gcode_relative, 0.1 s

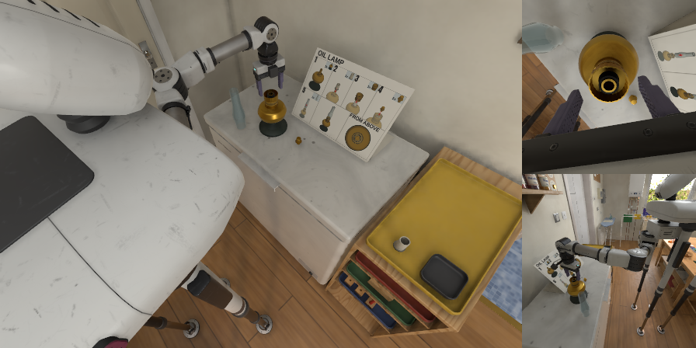R 776 200 208, 0 0 -100, 90 -44 0, 78. Base. Camera 131 -335 818, 40 42 -82, 62 -78 -9

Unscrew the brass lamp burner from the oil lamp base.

G91 G1 X0.0 Y0.0 Z-9.4
